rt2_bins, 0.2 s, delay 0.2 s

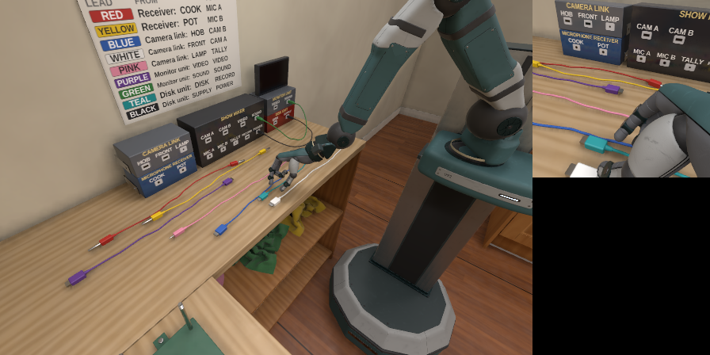R 414 -410 47, 60 -1 -80, -3 -100 0, 17, tips 15 25 124, 15 69 125, 6 44 75. Base. Camera 880 -37 540, -59 -53 -62, -67 75 0

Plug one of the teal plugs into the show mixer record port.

0 135 123 125 128 128 130 211 128 128 128 128 128 128 128 128 128 128 128 128
